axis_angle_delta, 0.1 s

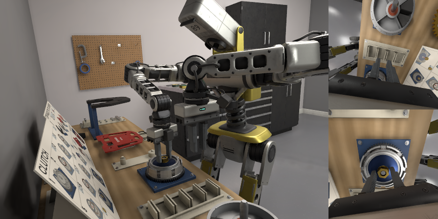R 410 -37 70, 1 0 -100, -100 2 -1, 38. L 468 181 190, 0 0 -100, 97 -25 0, 18. Base. Camera 881 531 416, -64 -74 -22, -75 66 -7

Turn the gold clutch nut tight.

right position: 0.0 0.0 0.0; rotation: 0.00 0.00 1.00 27.0
left position: 0.0 0.0 0.0
base: 0.0 0.0 0.0
